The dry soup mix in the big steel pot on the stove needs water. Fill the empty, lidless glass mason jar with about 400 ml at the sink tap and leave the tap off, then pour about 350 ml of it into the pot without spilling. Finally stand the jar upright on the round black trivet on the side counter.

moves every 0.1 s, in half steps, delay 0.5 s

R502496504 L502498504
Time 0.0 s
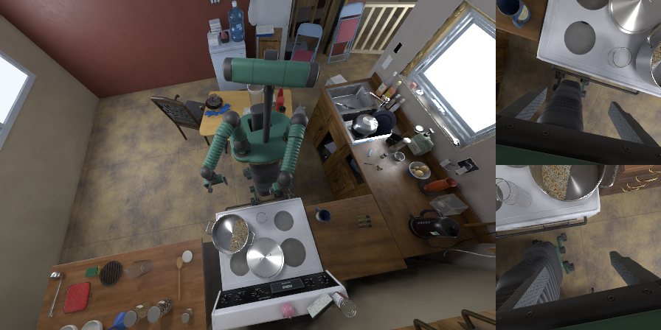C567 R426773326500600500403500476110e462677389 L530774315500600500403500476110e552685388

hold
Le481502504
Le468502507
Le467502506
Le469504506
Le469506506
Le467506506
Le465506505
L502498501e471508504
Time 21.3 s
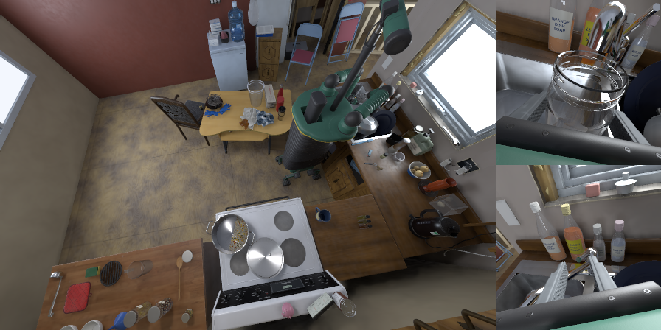C567 R806828566577547544550500413040e730739486 L787873589589543515517500401091e716766575

R523518513
R529526518
R532526520500498500500
R531524519e498576506
R527520517e496576502
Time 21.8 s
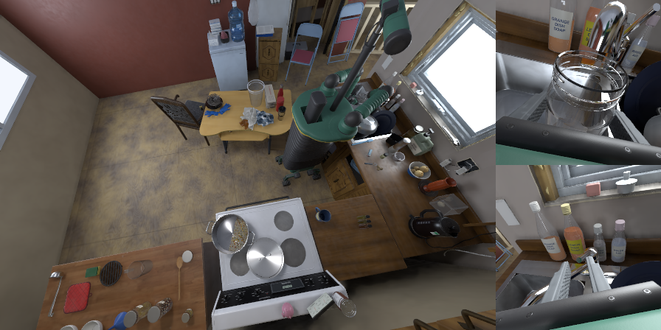C567 R807829567577547544550500413030e729742487 L787873589589543515517500401091e716766575

R519514508e494560501
R509504501e495538504
Re498520499
hold
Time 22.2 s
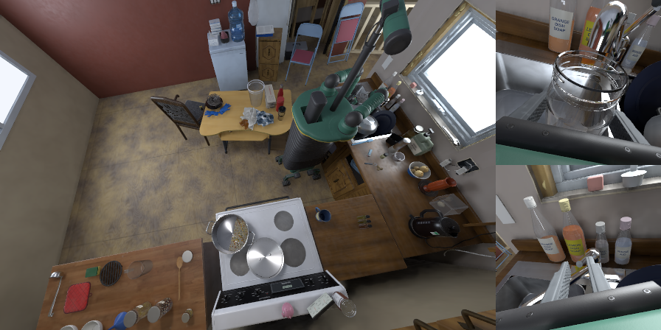C567 R814835571576547544550500414030e729751489 L787873589589543515517500401091e716766575

hold
R496496495500500500470
hold
hold
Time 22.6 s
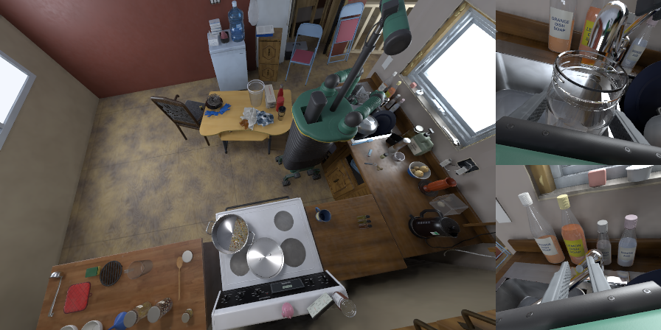C567 R818838574576547544550500414030e728762489 L787873589589543515517500401091e716766575

hold
hold
hold
hold
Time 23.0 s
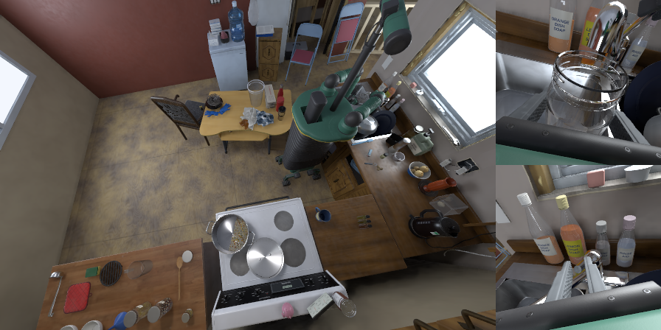C567 R818838573576547544550500413019e728762489 L787873589589543515517500401091e716766575

R501484506
R512474508
R520466509
R522468510e502522494
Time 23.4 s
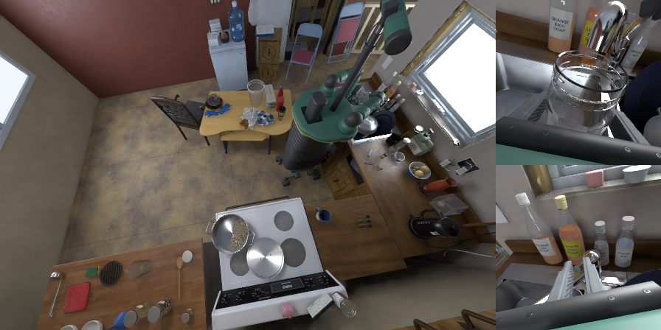C567 R818838573577547542549499413018e728763489 L787873589589543515517500401091e716766575

R513474509
hold
R499486504
hold
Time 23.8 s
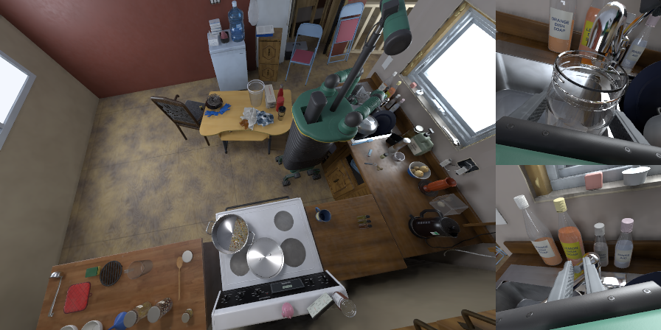C567 R820836573577549542548499412018e727763490 L787873589589543515517500401091e716766575

hold
hold
hold
hold
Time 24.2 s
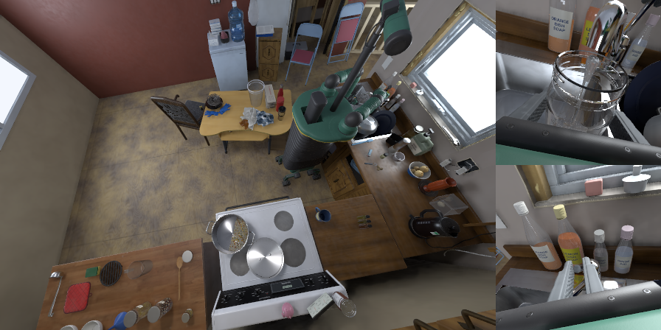C567 R823834573577549542548499413017e728764489 L787874589589543515517500401091e716766575

hold
hold
hold
hold
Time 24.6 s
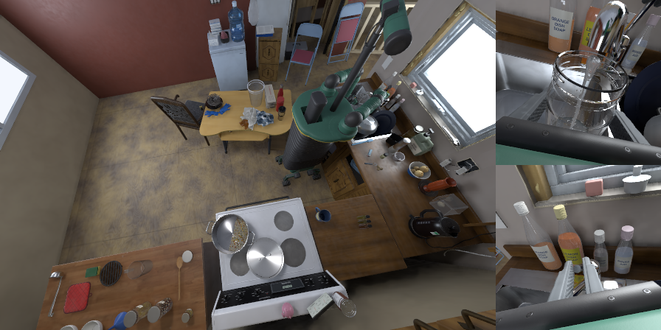C567 R823834573577549542548499413017e728764489 L787874589589543515517500401091e716766576

hold
hold
hold
hold
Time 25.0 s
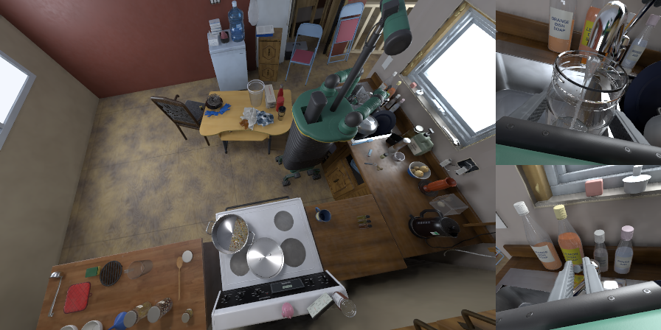C567 R823834573577549542548499413017e728763489 L787874589589543515517500401091e716766575

hold
hold
hold
hold
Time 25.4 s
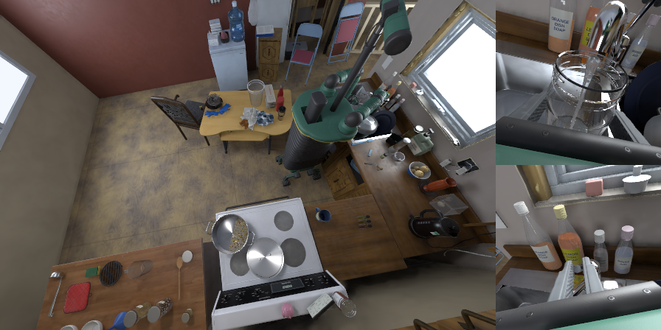C567 R823834573577549542548499413017e728763489 L787874589589543515517500401091e716766575

hold
hold
hold
hold
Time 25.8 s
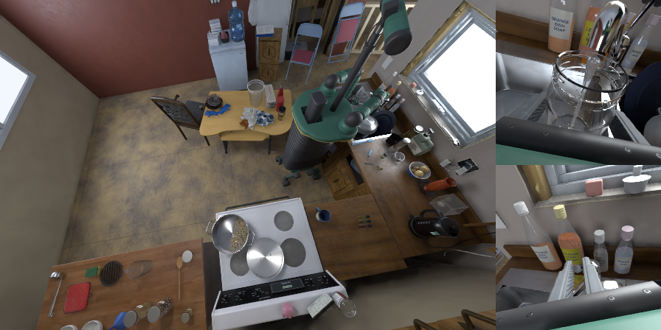C567 R823834573577549542548499413017e728763489 L787874589589543515517500401091e716766575

hold
hold
hold
hold
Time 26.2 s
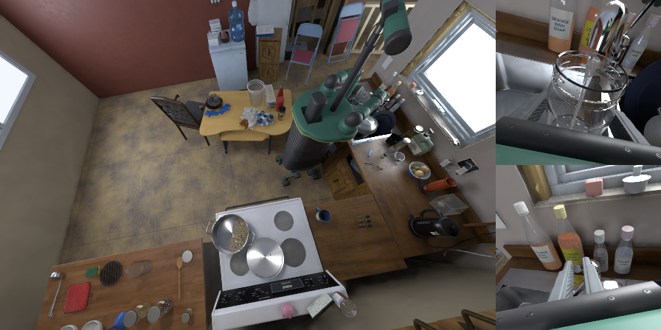C567 R823834573577549542548499413017e728763489 L787874589589543515517500401091e716766575

hold
hold
hold
hold
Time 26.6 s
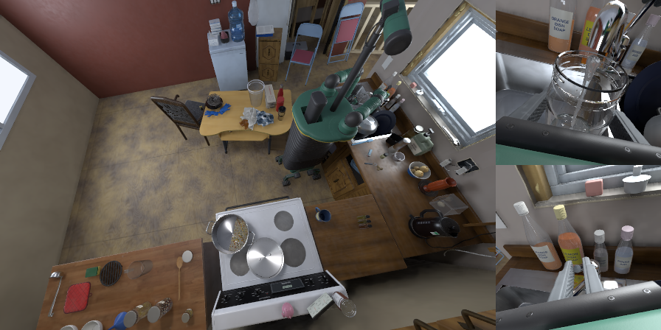C567 R823834573577549542548499413017e728763489 L787874589589543515517500401091e716766575

hold
hold
hold
hold
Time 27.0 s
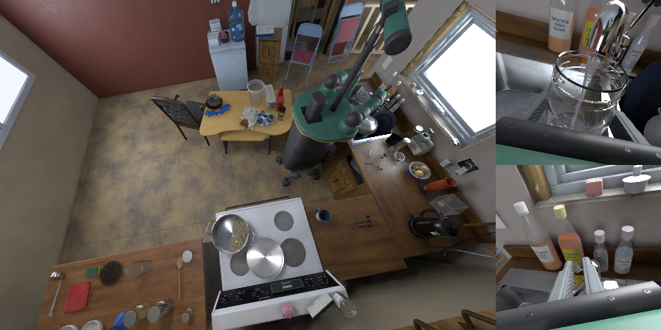C567 R823834573577549542548499413017e728763489 L787874589589543515517500401091e716766575

hold
hold
hold
hold
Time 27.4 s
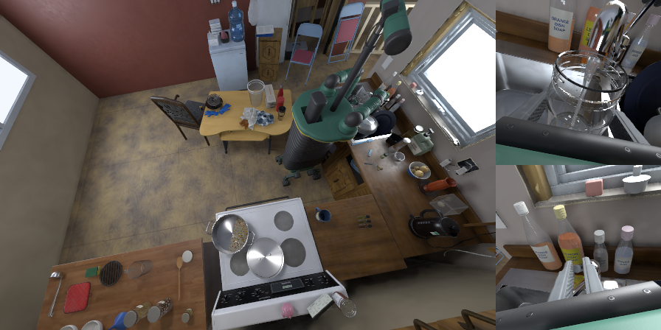C567 R823834573577549542548499413017e728763489 L787874589589543515517500401091e716766575

hold
hold
hold
hold
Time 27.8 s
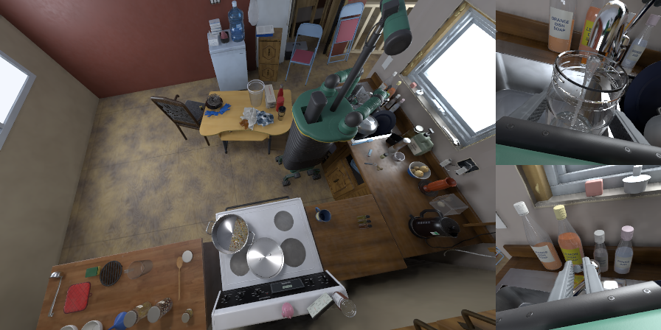C567 R823834573577549542548499413017e728763489 L787874589589543515517500401091e716766575

hold
hold
hold
hold
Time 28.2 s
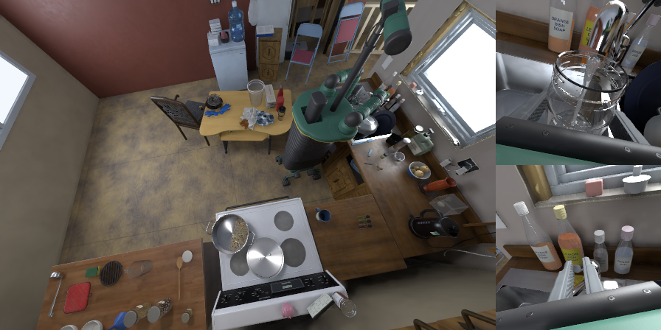C567 R823834573577549542548499413017e728763489 L787874589589543515517500401091e716766575

hold
hold
hold
hold
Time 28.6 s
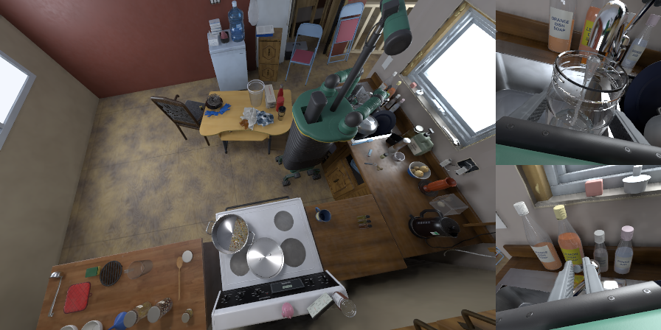C567 R823834573577549542548499413017e728763489 L787874589589543515517500401091e716766575

hold
hold
hold
hold
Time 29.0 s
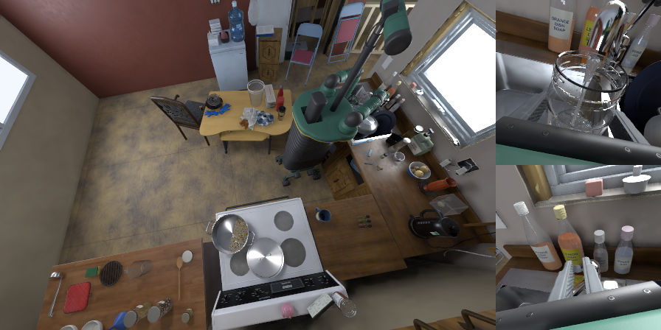C567 R823834573577549542548499413017e728763489 L787874589589543515517500401091e716766575

hold
hold
hold
hold
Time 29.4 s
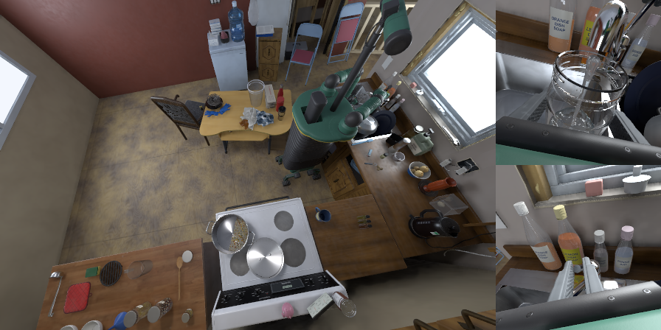C567 R823833573577549542548499413017e728763489 L787874589589543515517500401091e716766575

hold
hold
hold
hold
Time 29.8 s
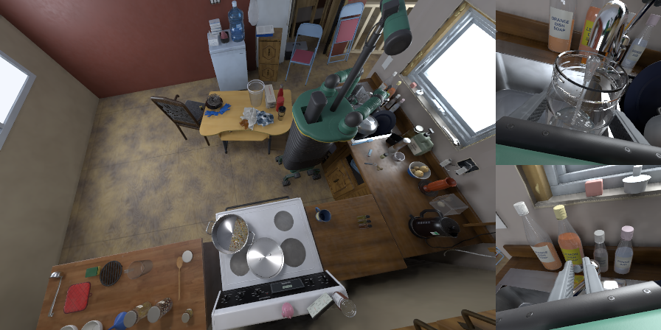C567 R823833573577549542548499413017e728763489 L787874589589543515517500401091e716766575

hold
hold
hold
hold
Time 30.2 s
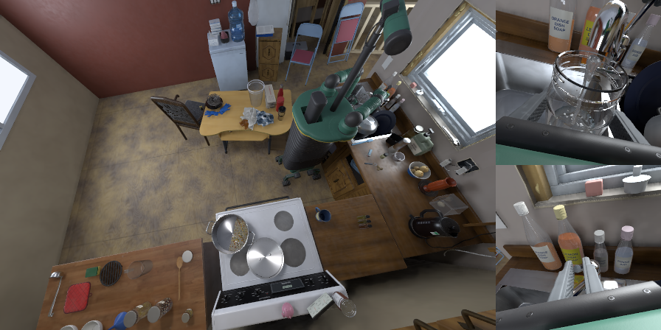C567 R823833573577549542548499413017e728763489 L787874589589543515517500401091e716766575

hold
hold
hold
hold
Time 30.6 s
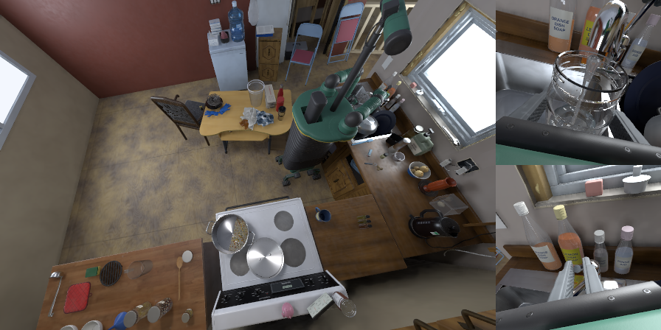C567 R823833573577549542548499413017e728763489 L787874589589543515517500401091e716766575

hold
hold
hold
hold
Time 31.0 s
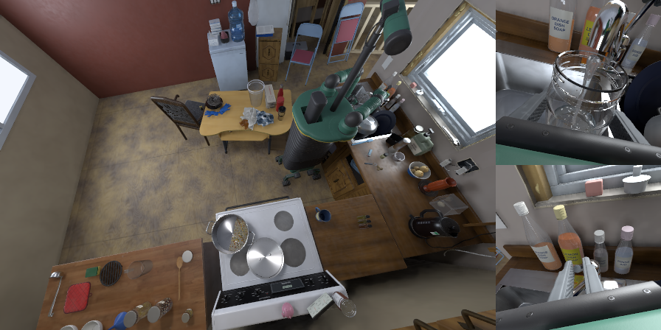C567 R823833573577549542548499413017e728763489 L787874589589543515517500401091e716766575

hold
hold
hold
hold
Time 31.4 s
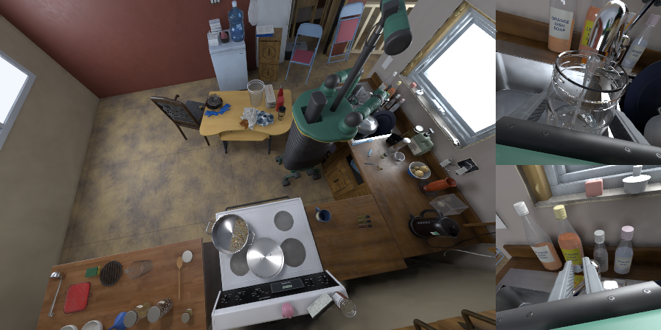C567 R823833573577549542548499413017e728763489 L787874589589543515517500401091e716766575

hold
hold
hold
hold
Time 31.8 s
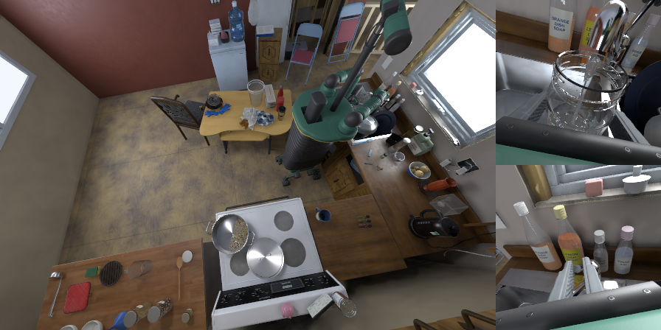C567 R823833573577549542548499413017e728763489 L787874589589543515517500401091e716766575

hold
hold
hold
hold
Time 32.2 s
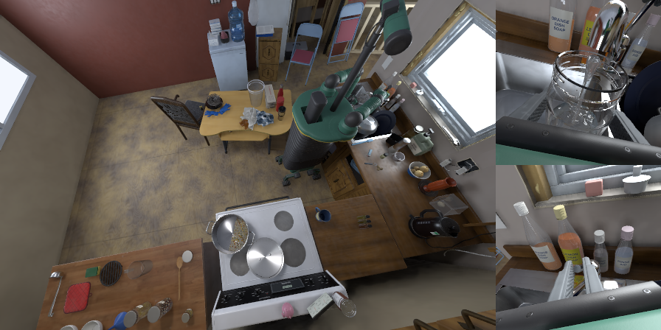C567 R823833573577549542548499413017e728763489 L787874589589543515517500401091e716767575

hold
hold
hold
hold
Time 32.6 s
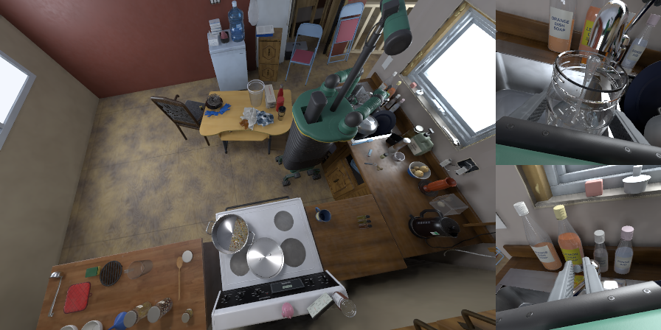C567 R823833573577549542548499413017e728763489 L787874589589543515517500401091e716767575

hold
hold
hold
R492492504
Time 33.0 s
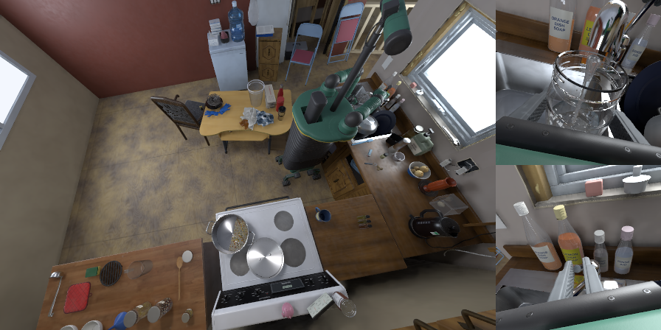C567 R823833573577549542548499413017e728763489 L787874589589543515517500401091e716767575

R480504501
R465518498
R453532497
R453538497
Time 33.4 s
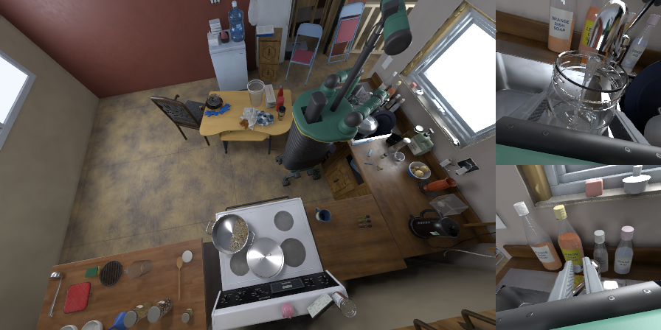C567 R823833573577549542548499413017e728763489 L787874589589543515517500401091e716767575

R466526500
R479514502
hold
hold
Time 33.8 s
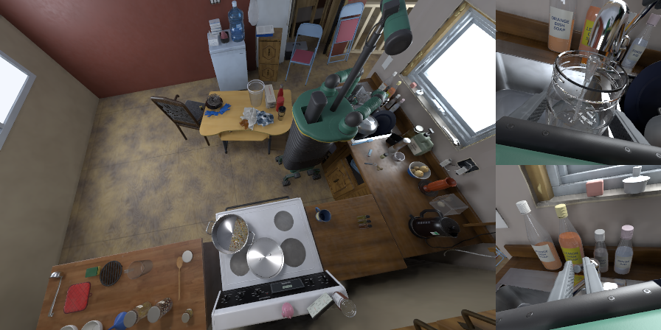C567 R820836573578545542549497413018e729762488 L787874589589543515517500401091e716767575

R479516502503494507522
hold
hold
R497496498501498503500
